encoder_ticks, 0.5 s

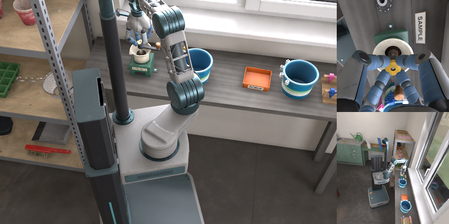R joints -42 -64 23 86 0 71 91, 66 512 179, 0 0 -100, 97 26 0, 22, tips 0 -20 157, 20 0 157, 0 21 158, -20 0 157. Torso joints 519. Base. Camera -66 -921 1494, 11 61 -79, 98 -19 -1
1573,1315,2309,3023,2045,2861,3088,22,0,-20,157,20,0,157,0,21,158,-20,0,157,519,0,0,2048

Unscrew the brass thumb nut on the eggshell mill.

1604,1283,2324,2998,2041,2868,2310,7,0,15,133,-26,0,118,0,-27,117,26,0,118,519,0,0,2048
